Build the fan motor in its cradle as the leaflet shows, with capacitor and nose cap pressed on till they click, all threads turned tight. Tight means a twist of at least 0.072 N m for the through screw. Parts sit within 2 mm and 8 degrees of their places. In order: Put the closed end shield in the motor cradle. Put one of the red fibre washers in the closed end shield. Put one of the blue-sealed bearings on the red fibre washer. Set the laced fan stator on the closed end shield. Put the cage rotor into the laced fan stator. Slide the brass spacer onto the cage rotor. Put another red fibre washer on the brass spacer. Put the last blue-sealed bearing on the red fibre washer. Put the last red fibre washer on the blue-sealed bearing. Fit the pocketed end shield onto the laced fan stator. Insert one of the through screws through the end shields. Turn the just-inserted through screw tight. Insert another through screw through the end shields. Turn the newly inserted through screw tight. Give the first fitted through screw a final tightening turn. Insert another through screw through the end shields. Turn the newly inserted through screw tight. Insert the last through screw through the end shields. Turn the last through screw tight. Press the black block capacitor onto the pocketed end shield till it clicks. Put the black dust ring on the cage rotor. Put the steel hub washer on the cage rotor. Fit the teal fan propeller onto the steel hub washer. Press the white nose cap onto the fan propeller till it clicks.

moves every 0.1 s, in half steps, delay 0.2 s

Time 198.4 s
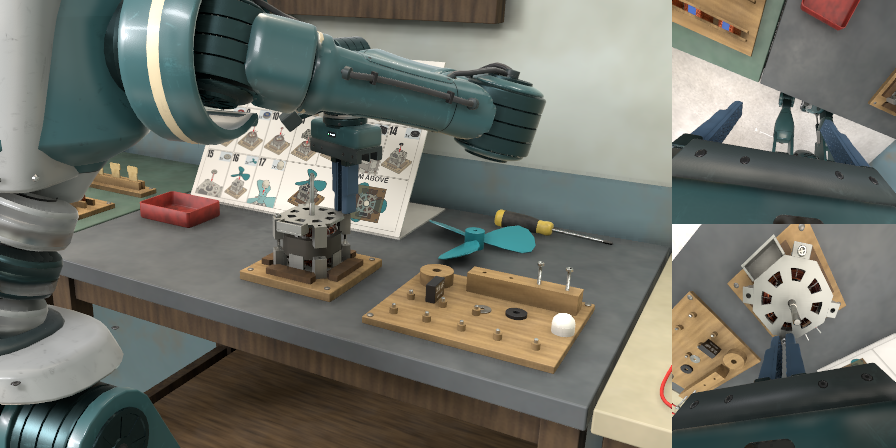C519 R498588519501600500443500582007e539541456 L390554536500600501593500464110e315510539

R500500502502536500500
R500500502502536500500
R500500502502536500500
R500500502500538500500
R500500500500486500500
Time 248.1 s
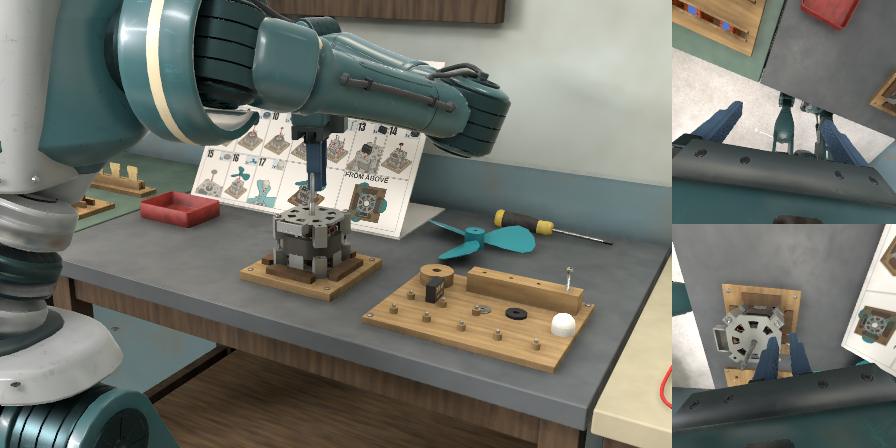C519 R490581529501600500518500598016e533542470 L390554536500600501593500464110e315510539

R624494480500432500500
R621500469498432500500
R618502461498430500500
R614506450500430500500
R610508441500428500500
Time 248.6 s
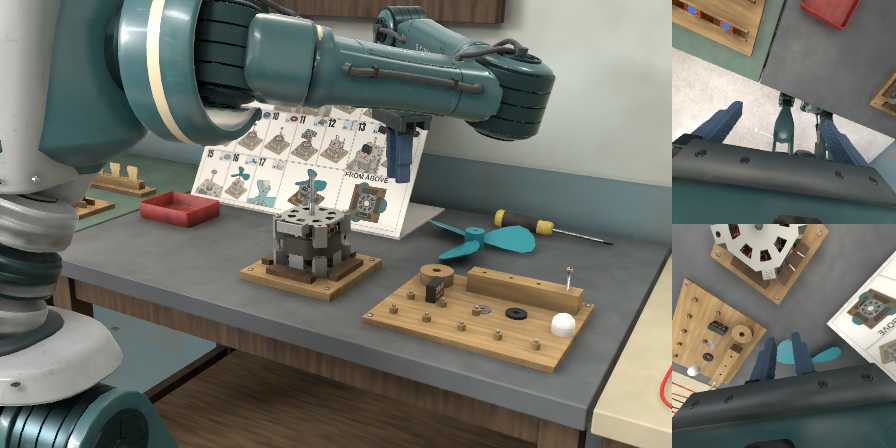C519 R521578525500600500463500593022e541535454 L390554536500600501593500464110e315510539

R602512431500428500500
R595514424498430500500
R589514414500432498500
R582516409500434498500
R573516405498436500500
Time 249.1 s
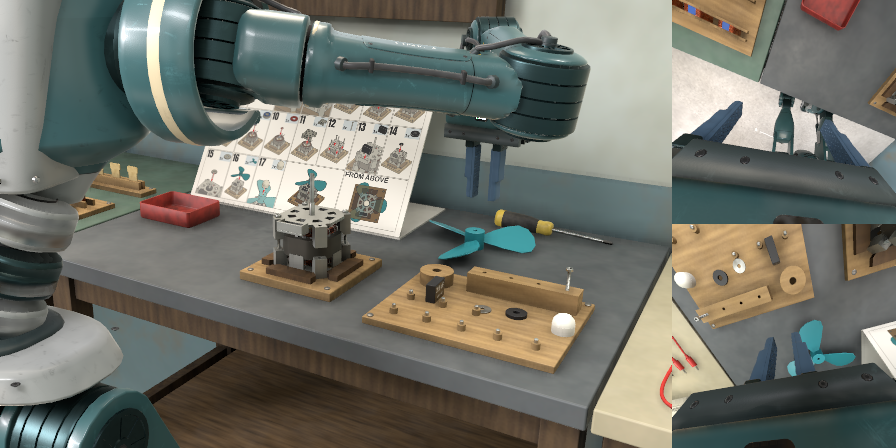C519 R550580510500600500415500552022e544531435 L390554536500600501593500464110e315510539

R565518403498440500500
R552518417500450500500
R536516436500464500500
R519518465500480500500
R507522485
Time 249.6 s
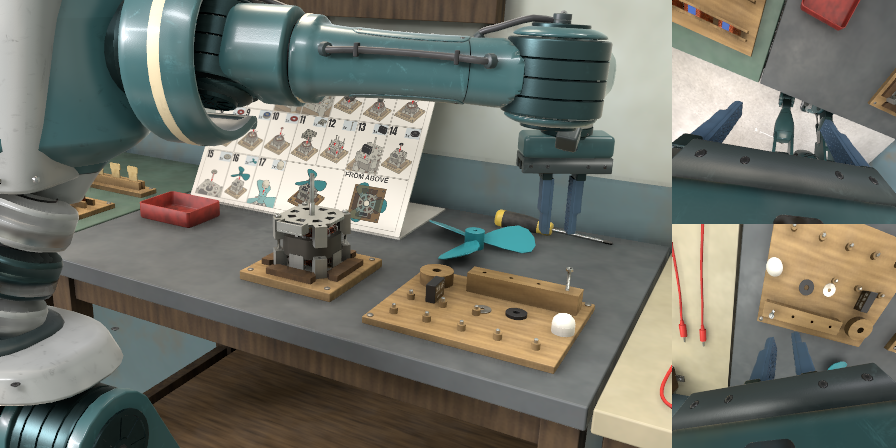C519 R569585486501600501400501500022e541524416 L390554536500600501593500464110e315510539

R500516498
hold
hold
hold
hold
R500508500
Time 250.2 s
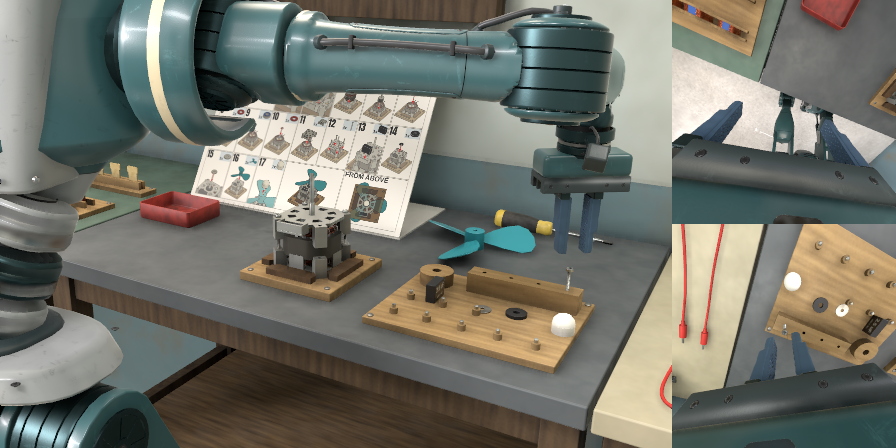C519 R571589481501600501400501491022e541523413 L390554536500600501593500464110e315510539

R498516500498500502500
R498524500
R500526500
R500524498
R500516500
R500508500
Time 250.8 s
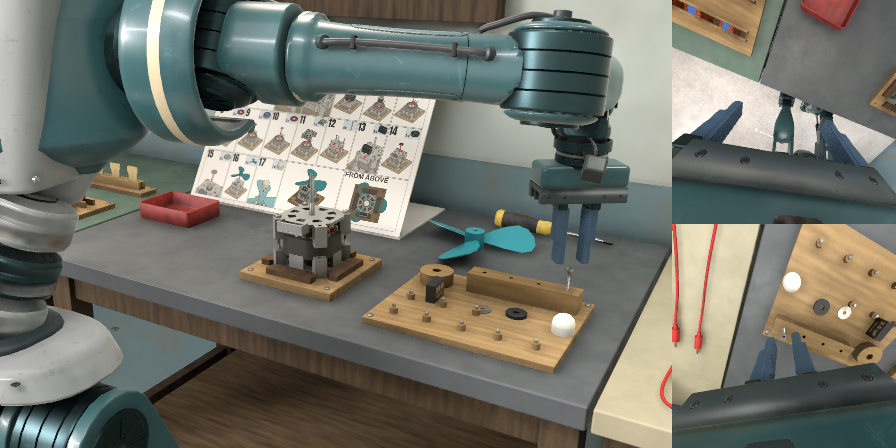C519 R571593481500600500400500491022e541524414 L390554536500600501593500464110e315510539

hold
hold
R500500500500500500478
hold
hold
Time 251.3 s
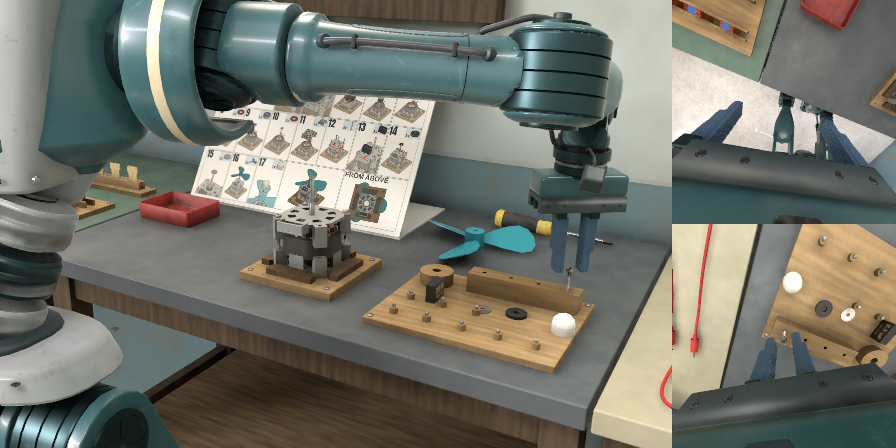C519 R571595481500600500400500492022e541525414 L390554536500600501593500464110e315510539

hold
hold
hold
R500488500
R500472500
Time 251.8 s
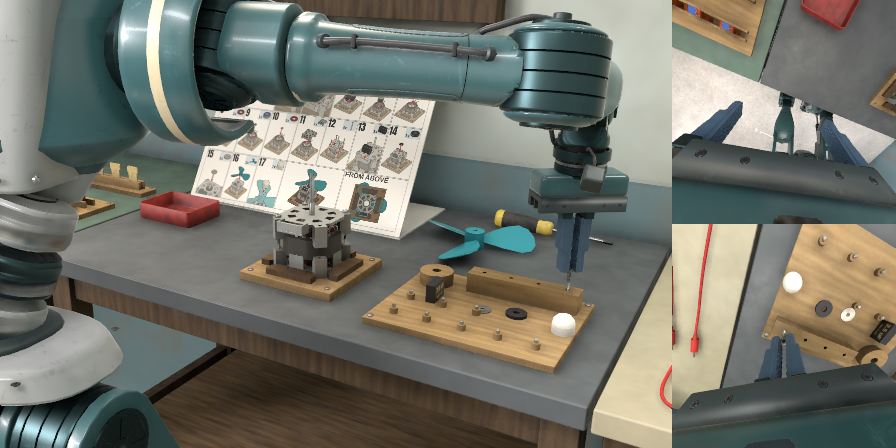C519 R571595481500600500400500492007e541525414 L390554536500600501593500464110e315510539

R500446500
R498428500500498500500
R485422505500486500500
R465428511500472500500
R435442519500448500500
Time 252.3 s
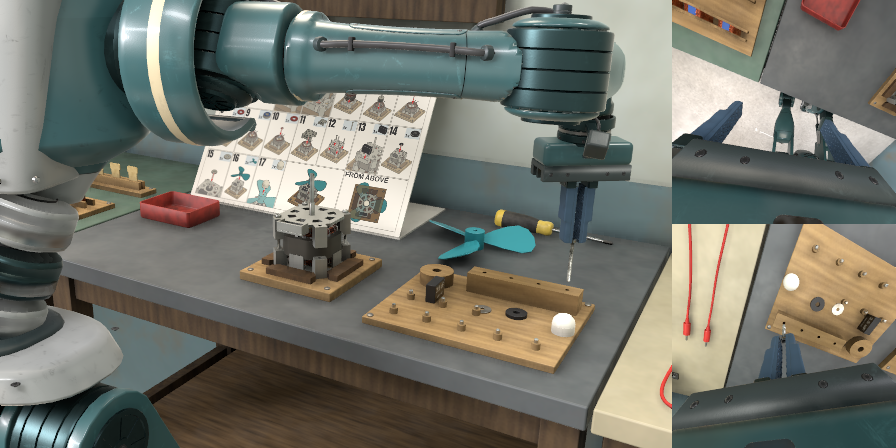C519 R571583481500600500401500490007e541523413 L390554536500600501593500464110e315510539

R407454528500426502500
R391466533498414502500
R385476534500410502500
R385484536500408502500
R383488535500406502500
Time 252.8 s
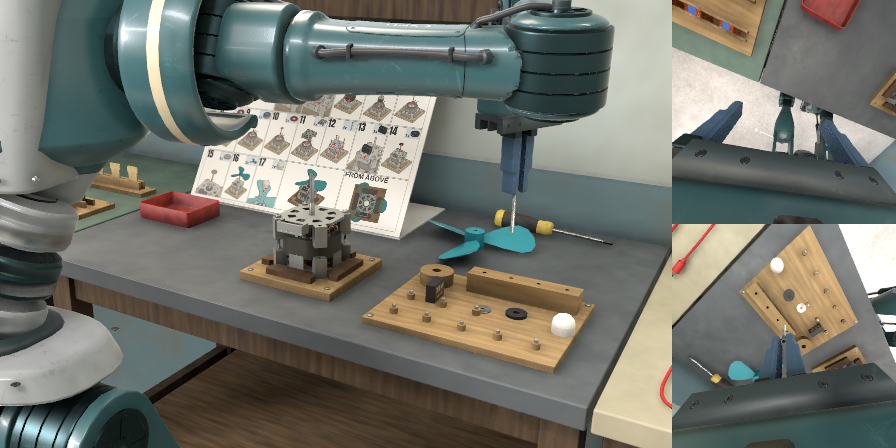C519 R549570487501600500423501436007e541522412 L390554536500600501593500464110e315510539

R383492535500406502500
R383494535500406502500e513520566
R383498535498406502500e512520580
R385500536498408500500
R387502534500410502500
